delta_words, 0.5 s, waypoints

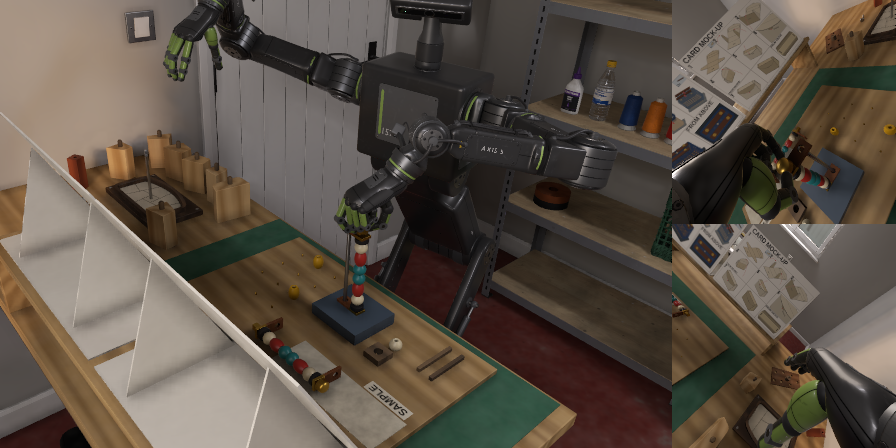R -289 415 1392, 0 100 0, -61 0 -79, 96, tips 15 -12 123, 21 106 124, 4 106 125, -13 107 122, -28 104 102. L 78 596 1000, 0 100 -1, 97 0 26, 9, tips 18 -30 106, 18 -63 108, 6 -45 63, -10 -43 55, -22 -42 51. Base. Camera 817, 2 50 87, 100 -5 0

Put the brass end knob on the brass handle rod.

R left 1 down 1 L left 2 down 2 cw 40 close 9t500493496i502509496m500500500r500500500l501501501 B500500500
